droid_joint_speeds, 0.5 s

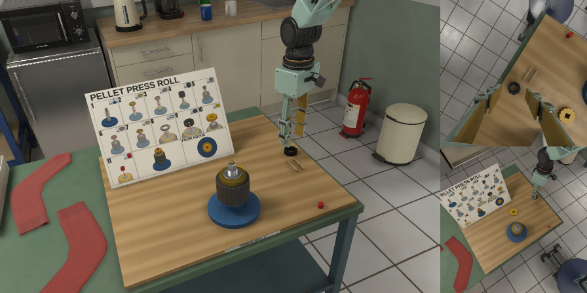R joints -4 56 90 0 34 -21, 890 62 91, -1 0 -100, -41 91 1, 70. Torso joints 262. Camera 84 617 719, 77 -28 -57, -38 -92 -5

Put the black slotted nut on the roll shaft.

[0.00, 0.01, 0.00, 0.00, -0.01, 0.00, 0.60, 0.000]
